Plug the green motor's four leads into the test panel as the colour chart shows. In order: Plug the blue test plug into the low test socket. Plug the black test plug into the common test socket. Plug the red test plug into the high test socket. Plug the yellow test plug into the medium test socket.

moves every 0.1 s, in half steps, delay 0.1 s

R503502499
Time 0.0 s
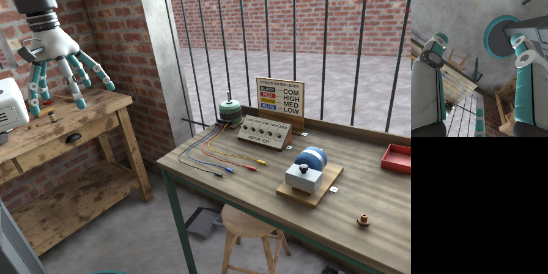C528 R412549414500600500444500583158t500410647i585472647m553573647r447573647l415472647e329434437

R505502498t500504500i496501500m498497500r502497500l504501500
R508500497t500507500i493502500m496494500r504494500l507502500
R508500497t500510500i491503500m494492500r506492500l509503500
Rt500510500i491503500m494492500r506492500l509503500
R504502500t500509500i490503500m494492500r506492500l510503500
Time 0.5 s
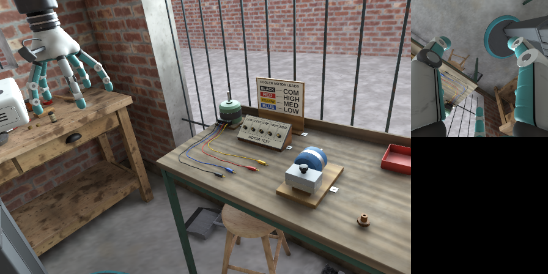C528 R412549414500600500444500583146t500419647i577475647m548565647r452565647l423475647e330434437

Rt500506500i490504500m494491500r506491500l510504500
Rt500505500i490504500m494491500r506491500l510504500
Rt500505500i490504500m494491500r506491500l510504500
Rt500506500i490503500m493491500r507491500l510503500
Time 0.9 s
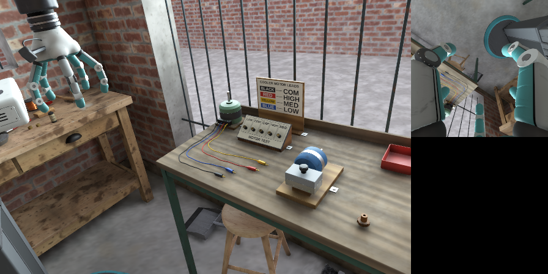C528 R413549414500600500444500583123t500428647i565479647m540555647r460555647l435479647e330434437

R507502499t500507500i489503500m493491500r507491500l511503500
Rt500508500i489503500m493491500r507491500l511503500
R505502498t500509500i489503500m493491500r507491500l511503500
Rt500509500i489504500m493491500r507491500l511504500
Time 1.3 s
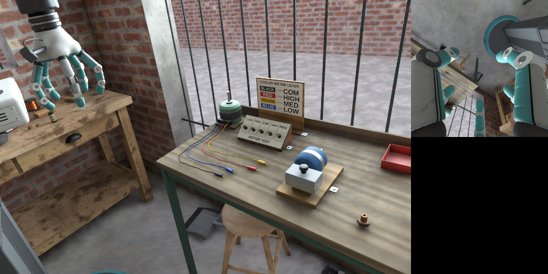C528 R413549414500600500444500583100t500437647i553483647m532545647r468545647l447483647e330434437

Rt500509500i489504500m493491500r507491500l511504500
Rt500509500i489504500m493490500r507490500l511504500
Rt500509500i489504500m493490500r507490500l511504500 B502497500
Rt500510500i489504500m493490500r507490500l511504500 B505492500
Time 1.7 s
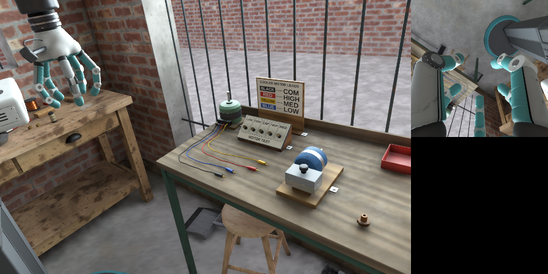C528 R413549414500600500444500583074t500448647i540487647m524534647r476534647l460487647e331434436

Rt500511500i494502500m497495500r503495500l506502500 B510485500
Rt500511499i495501499m497496499r503496499l505501499 B515478500
Rt500511499 B520472500
Rt500506500 B523466500
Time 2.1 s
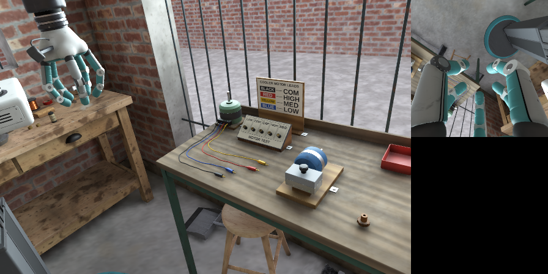C528 R422549410500600500444500583054t500461647i532490647m519527647r481527647l468490647e341434432

Rt500505500 B527461500
Rt500501499i497501499m498497499r502497499l503501499 B530456500
Rt500508497i487504495m492489495r508489495l513504495 B532452500
Rt500501500i500500501m500500501r500500501l500500501 B535448500
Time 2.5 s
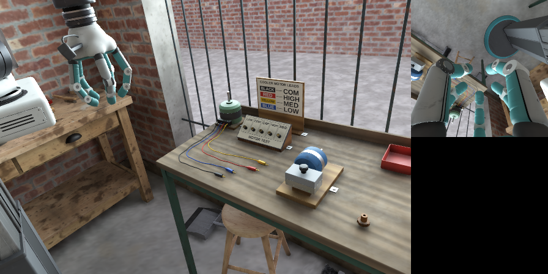C528 R442549402501600500444500583046t500467646i529490646m518524646r482524646l471490646e361434424

Rt500506499i494502498m496495498r504495498l506502498 B537445501
Rt500498502i506498503m504506503r496506503l494498503 B538443501
B539443500
Rm504505502r496505502 B539442500
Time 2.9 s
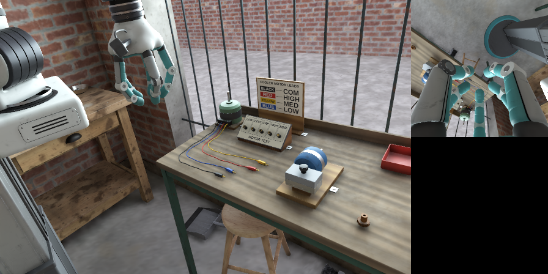C528 R470549391500600500444500583040t500471646i526491646m516522646r484522646l474491646e389434413

B539443500
B538444500
Ri501500500l499500500 B537446500
B534449500
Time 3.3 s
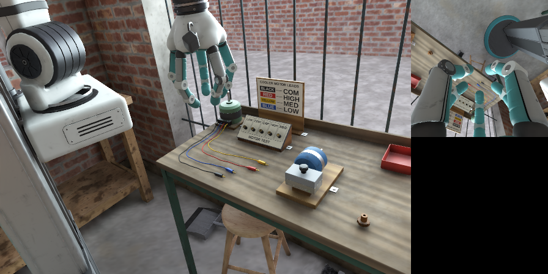C528 R499549381500600500444500583047t500469647i529490647m519526647r481526647l471490647e416434402

B531453500
B528458500
B525462499
B522468500
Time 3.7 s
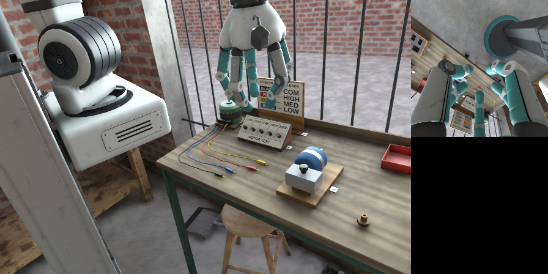C528 R520549369500600500444500583047t500469647i530490647m519526647r481526647l470490647e438434393

B518474500
B513481500
B509487500
hold
